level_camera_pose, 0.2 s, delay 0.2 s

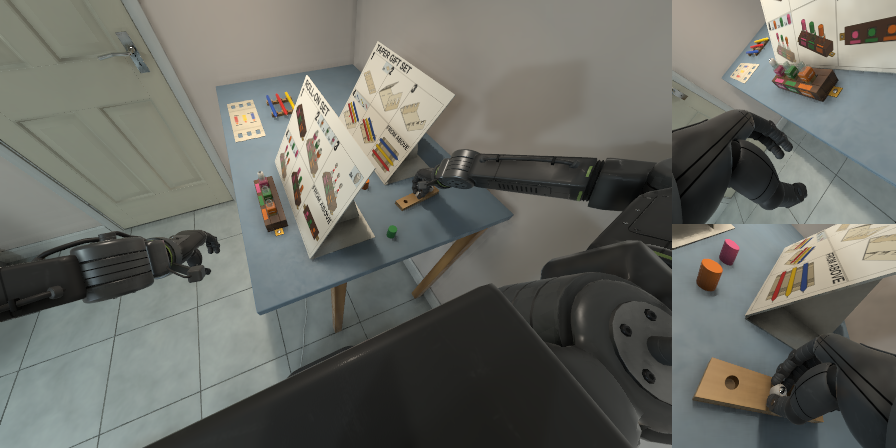R 256 514 479, 0 100 -1, -13 1 99, 9, tips 14 28 104, 20 49 104, 5 50 105, -8 34 54, -18 33 49. L -273 441 216, 0 100 0, 5 0 -100, 36, tips 13 -15 104, 20 -63 105, 6 -63 105, -8 -34 55, -18 -32 50. Base. Camera 540, 0 82 58, 100 0 0
R564629370500600499487501599009t500500500i500500500m500500500r500500500l500500500 L432610304500600500505500400036t500500500i500500500m500500500r500500500l500500500 B500500500

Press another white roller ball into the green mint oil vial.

R564626370500600499487501599000t501516494i498494498m499490496r500500497l501500498 Ll501500500
